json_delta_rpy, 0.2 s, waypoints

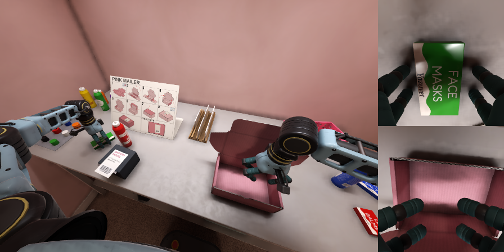R 381 -154 134, 0 0 -100, -11 99 0, 37, tips 19 -27 111, 19 26 111, -19 26 111, -19 -26 111. L 418 624 16, 0 0 -100, 47 88 0, 82, tips 19 49 131, 19 -49 131, -19 -49 131, -19 48 131. Base. Head 17 45. Camera 131 26 571, 68 21 -71, 29 -96 0

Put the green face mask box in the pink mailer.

{"right": {"position": {"x": 0.1, "y": 0.1, "z": 0.0}, "thumb": {"thumb_x": 0.0, "thumb_y": 0.0, "thumb_z": -0.1}, "index": {"index_x": 0.0, "index_y": 0.3, "index_z": 0.1}, "middle": {"middle_x": 0.0, "middle_y": 0.2, "middle_z": 0.2}, "ring": {"ring_x": 0.0, "ring_y": -0.3, "ring_z": 0.1}}, "left": {"position": {"x": 0.4, "y": -0.3, "z": 0.7}, "grip": 0.70, "thumb": {"thumb_x": 0.0, "thumb_y": -5.9, "thumb_z": 0.0}, "index": {"index_x": 0.0, "index_y": 5.8, "index_z": 0.0}, "middle": {"middle_x": 0.0, "middle_y": 5.8, "middle_z": 0.0}, "ring": {"ring_x": 0.0, "ring_y": -5.3, "ring_z": 0.0}}, "base": {"forward": -0.1, "left": -0.1, "turn_left": 0.0}, "head": {"pan": -0.1, "tilt": 0.0}}
